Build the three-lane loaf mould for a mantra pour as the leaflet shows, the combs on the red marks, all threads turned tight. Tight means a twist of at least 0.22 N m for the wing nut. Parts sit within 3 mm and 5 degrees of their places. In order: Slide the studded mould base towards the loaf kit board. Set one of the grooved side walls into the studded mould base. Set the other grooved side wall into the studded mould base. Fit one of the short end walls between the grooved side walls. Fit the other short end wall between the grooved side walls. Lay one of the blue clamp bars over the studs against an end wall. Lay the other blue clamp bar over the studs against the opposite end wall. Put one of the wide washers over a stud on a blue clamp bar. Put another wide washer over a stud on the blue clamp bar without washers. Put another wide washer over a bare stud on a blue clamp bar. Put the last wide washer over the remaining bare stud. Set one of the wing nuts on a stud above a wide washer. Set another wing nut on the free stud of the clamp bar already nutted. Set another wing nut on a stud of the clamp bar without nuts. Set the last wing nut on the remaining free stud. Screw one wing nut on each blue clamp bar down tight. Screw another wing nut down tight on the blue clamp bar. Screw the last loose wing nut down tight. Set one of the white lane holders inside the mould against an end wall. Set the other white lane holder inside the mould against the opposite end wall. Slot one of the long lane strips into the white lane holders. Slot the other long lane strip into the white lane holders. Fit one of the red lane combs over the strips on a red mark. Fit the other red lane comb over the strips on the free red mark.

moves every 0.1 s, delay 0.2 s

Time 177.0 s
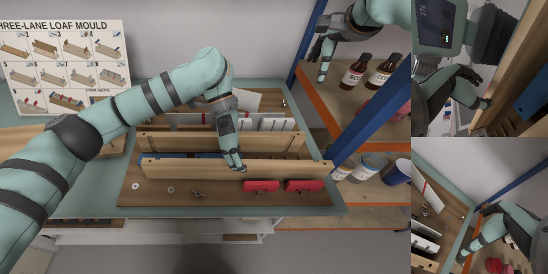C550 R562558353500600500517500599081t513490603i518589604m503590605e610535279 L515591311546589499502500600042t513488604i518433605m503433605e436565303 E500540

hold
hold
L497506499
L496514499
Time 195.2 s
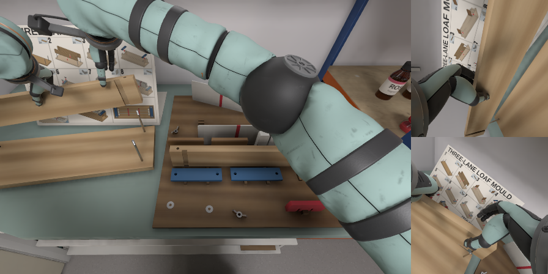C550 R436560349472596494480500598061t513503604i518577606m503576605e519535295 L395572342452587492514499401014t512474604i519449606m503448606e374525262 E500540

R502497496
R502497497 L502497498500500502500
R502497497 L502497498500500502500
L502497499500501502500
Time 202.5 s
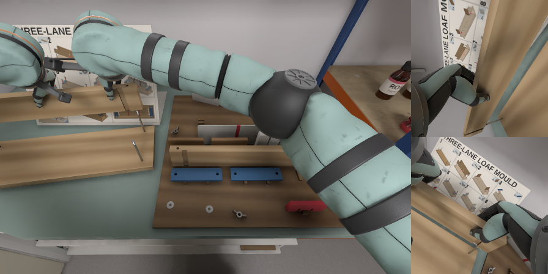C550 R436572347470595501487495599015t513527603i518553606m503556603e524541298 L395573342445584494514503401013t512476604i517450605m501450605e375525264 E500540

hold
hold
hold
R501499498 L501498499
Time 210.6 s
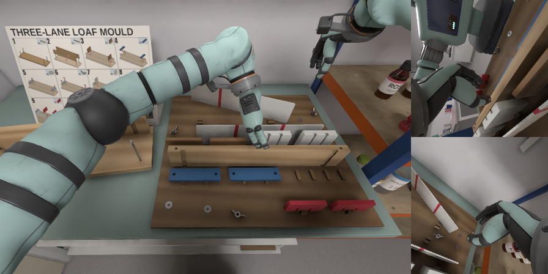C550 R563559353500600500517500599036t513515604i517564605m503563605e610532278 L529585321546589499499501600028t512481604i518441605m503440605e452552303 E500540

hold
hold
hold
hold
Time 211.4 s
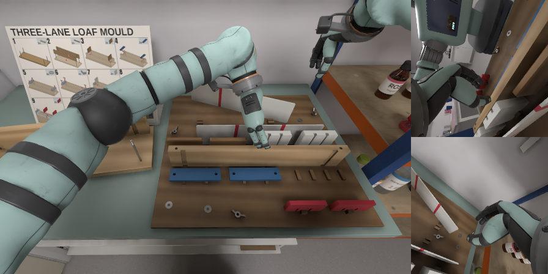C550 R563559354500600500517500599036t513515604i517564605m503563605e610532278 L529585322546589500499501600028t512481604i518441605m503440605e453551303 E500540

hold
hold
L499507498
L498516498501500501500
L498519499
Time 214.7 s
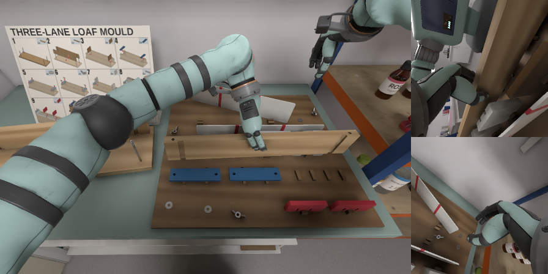C550 R563559353500600500517500599036t513515604i517564605m503563605e610532278 L528585322545589500499500600014t514473604i517447605m504447605e453552302 E500540

L498475498e508496499
L499487499t503467482e507499499
L499495499
hold
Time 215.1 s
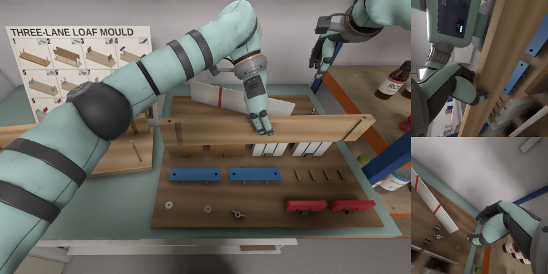C550 R563559354500600500517500599036t513515604i517564605m503563605e610532278 L528574322545589500499500600014t514473604i517447605m504447605e454548303 E500540

hold
B499501500
B493507501
R498498498 B483517501
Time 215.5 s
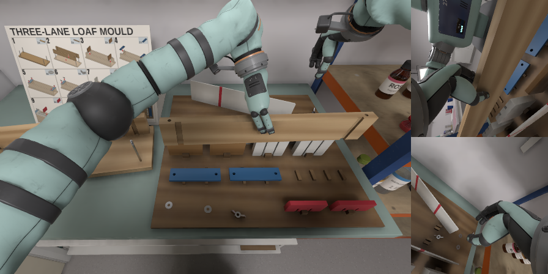C550 R563559353500600500517500599036t513515604i517564605m503563605e610532278 L528574322545589500499500600014t514473604i517447605m504447605e455548302 E500540

R495496496501500499500 B474526502
R493493493 B472528502
Lt502467482 B477523502
B487513501
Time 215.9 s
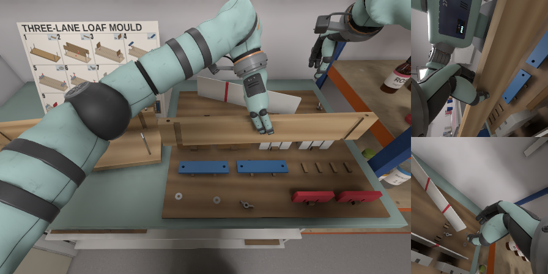C550 R562558353501600500517500599036t513515604i517564605m503563605e610532278 L528574321545589501499500600014t514473604i517447605m504447605e453548302 E500540

hold
hold
hold
hold
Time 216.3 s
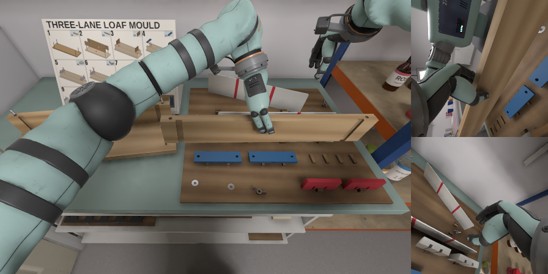C550 R563559354500600500517500599036t513515604i517564605m503563605e610533279 L529575322545589500499500600014t513473604i517447605m504446605e456548302 E500540

hold
hold
hold
hold
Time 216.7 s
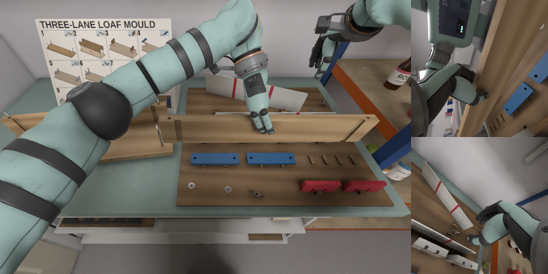C550 R563558353501600500517499599036t513515604i517564605m503563605e610532279 L528574322545589501499500600014t513473604i517447605m504446605e455548303 E500540

hold
R499491499t500498500i500501500m500502500 L499497499
R498482497t500493500i500507500m500508500 L497494497500499500500
R497476497t500488500i500511500m500512500 L496492496500498500500
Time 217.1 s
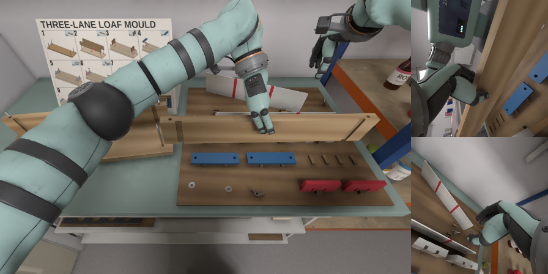C550 R563558353500600500517500599036t513515604i517564605m503564605e609532278 L528574322545589500499500600014t513473604i517447605m504446605e455548302 E500540

R498475498 L497492497500497499500
R499480499 L498493498500495499500
R499486499 L498492497500493500500e494505501
R499491499 L497491496500490500500e492509502
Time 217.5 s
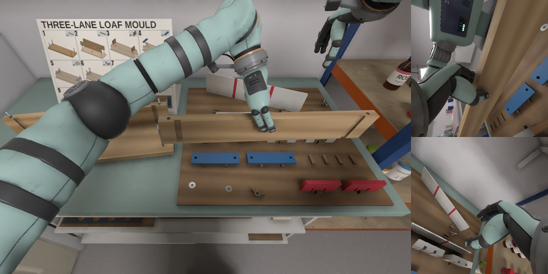C550 R563549354500600500517500599058t513504604i517575605m503575605e608528279 L528572321545589502494500600014t513473604i517447605m504446605e453548303 E500540

L497491496500488500500
L496491495500486500500t502467483m500514494
L496491494500484499500
L496492494500482499500
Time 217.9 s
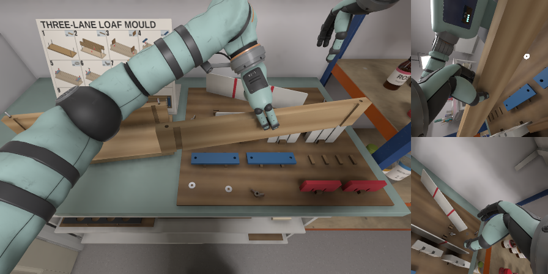C550 R563547354500600500517500599059t513503604i517575605m503575605e607527279 L528570321544589509479500598014t513473604i517447605m503446605e449551303 E500540

R499498498 L495493494500481500500
L495494493500479500500
L495496492500478499500
L495497492500478499500
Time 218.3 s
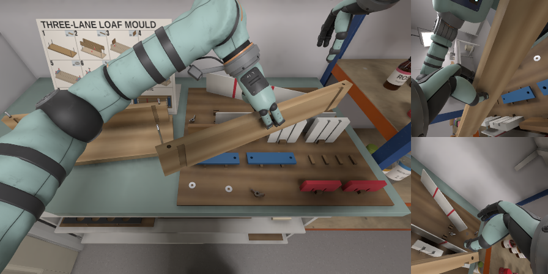C550 R563547354500600500517500599059t513503604i517575605m503575605e608527279 L526567319539589522453499588014t511473604i517447605m502446605e440553304 E500540

L495497493500478500500
L496497493500478500500
L495497493500478500500
L494497493500478500500
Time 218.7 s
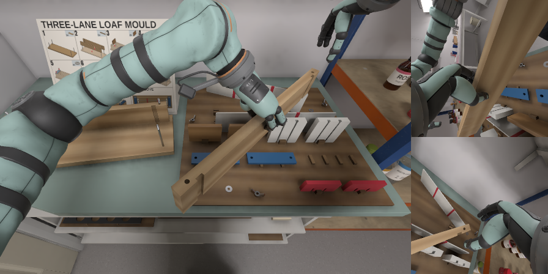C550 R563547354500600500517500599059t513503604i517575605m503575605e608527279 L524567317528589535423499563014t511473604i517447605m502446605e429553304 E500540

L493498494500478499500
L490497495500478499500
L488497496500477500500
L485497498500477500500
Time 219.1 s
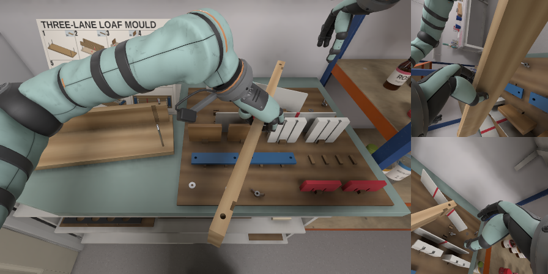C550 R563547354500600500517500599059t513503604i517575605m503575605e608527279 L521567315515589543406500533014t511473604i517447605m502446605e424548303 E500540

L482497500500477500500m502514492
L478497501500478500500
L474498502500478500500
L470497504500477500500
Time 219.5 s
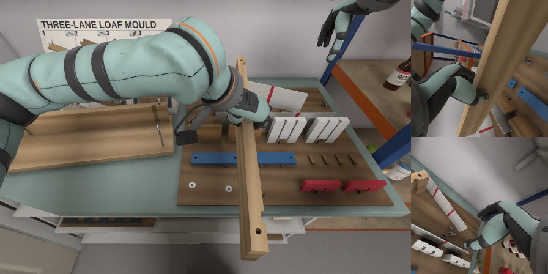C550 R563547354500600500517500599059t513503604i517575605m503575605e608527279 L514567315501589546400500503014t511473604i517447605m503446605e420542302 E500540

L467497506500477500500
L463497508500477501500
L460497509500477501500e478490490
L458497509500477500500
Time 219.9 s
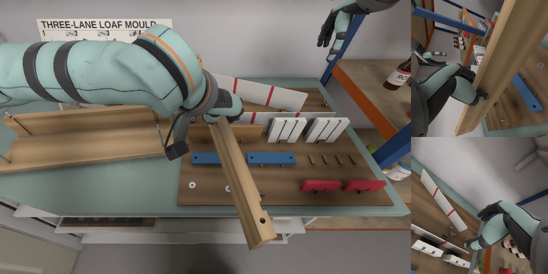C550 R563547354500600500517500599059t513503604i517575605m503575605e608527279 L498567319484589543406500465014t511473604i517448605m503446605e410534298 E500540

L456498509500477501500
L454497508500477501500
R497498498 L452497508500477501500
R489498496500499501500 L451497507500477501500
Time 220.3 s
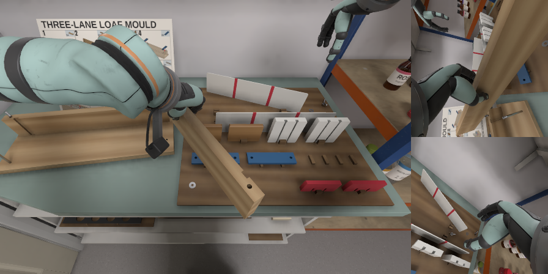C550 R563547354500600500517500599059t513503604i517575605m503575605e608527279 L481567322471589536421500438014t511473604i517448605m503446605e402530294 E500540

R477498495500498502500 L451497506500477501500
R464499493501497502500 L450498505499478501500
R454499490501496503500 L449498505499478501500
R447499489500496505500 L450498504500478501500
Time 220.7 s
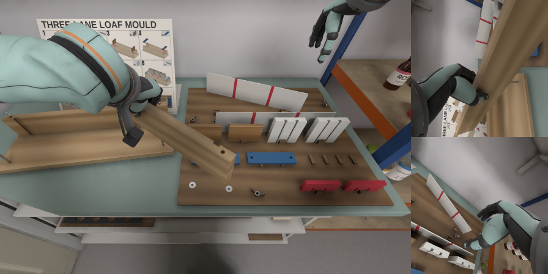C550 R553547352498600501514500599059t513503604i517575605m503575605e605527282 L456567326460589522451500413014t511473604i517448605m503446604e389525283 E500540

R442500488500495505500 L451498502500479501500
R441501488500495505500 L454499501500480501500
R441502488500495505500 L457500501500482501500
R442503488500495505500 L461501501500484501500t505466482
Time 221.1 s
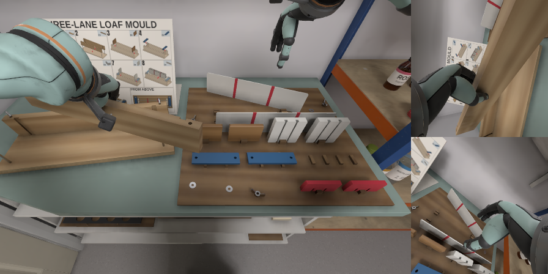C550 R528548348491600500507500600059t513503604i517575605m503575605e594525290 L435568327454589509481500402014t511473604i517448605m503446604e381524273 E500540

R442504488500495506500 L466502500499486500500
R442505488500495506500 L473502500500488500500
R442505488501495505500e460506516 L478501500500490501500
R443506488501495505500e459509514 L483501499500492501500
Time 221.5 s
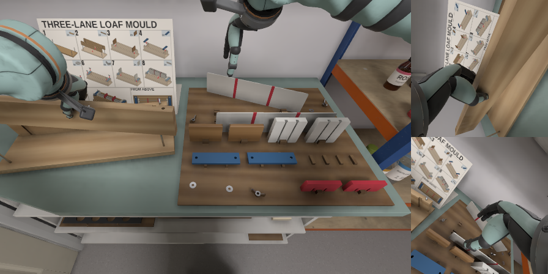C550 R502550343484599499500501600059t513503604i517575605m503575605e579524297 L420570327454589498502499400014t511473604i517448605m503446604e376525266 E500540

R443506488500495506500 L488502499500495501500
R444507488500495506500 L493501499500497501500
R446509488500495505500 L497501499500498500500
R451508490500496505500 L500499499
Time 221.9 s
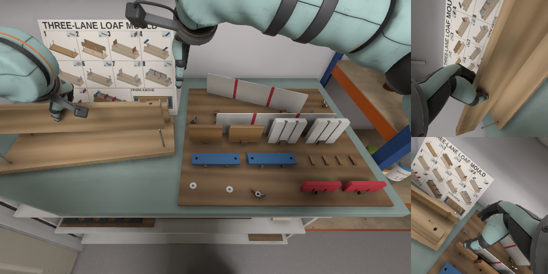C550 R476554338477597497492501600059t513503604i517575605m503575605e560527302 L413572328453588494511499401014t511473604i517448605m503446604e375525265 E500540

R458507491500496505500 L501499499
R470504493
R481502495501498502500
R492500497
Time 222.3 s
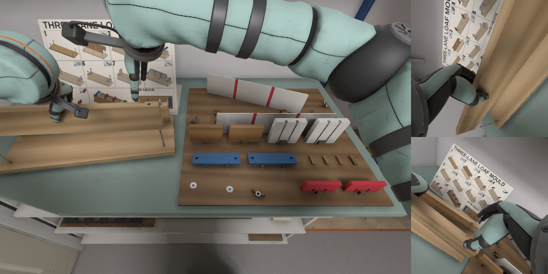C550 R457558335473596495487501599059t513503604i517575605m503575605e545529302 L413573328454588493512499401014t511473604i517448605m503446604e375526264 E500540

Lt506466482m501514494
R502498499
hold
hold
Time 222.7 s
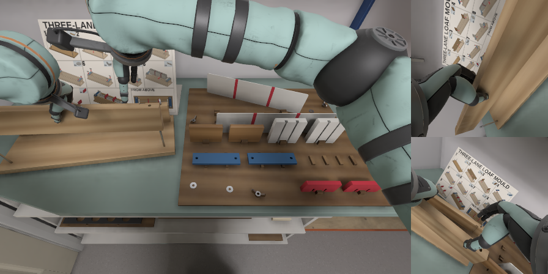C550 R454558334472596496486500599059t513503604i517575605m503575605e543530302 L413573328454588494512499401014t511473604i517448605m504446605e375526265 E500540

hold
L501497498500499501500
R502498498
R504498498
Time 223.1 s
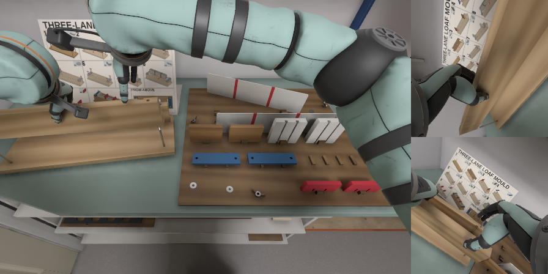C550 R454558334472596496486500599059t513503604i517575605m503575605e543530302 L413573328454588493512499401014t512473604i517448605m504446605e375526265 E500540

hold
hold
hold
R500507495500502501500
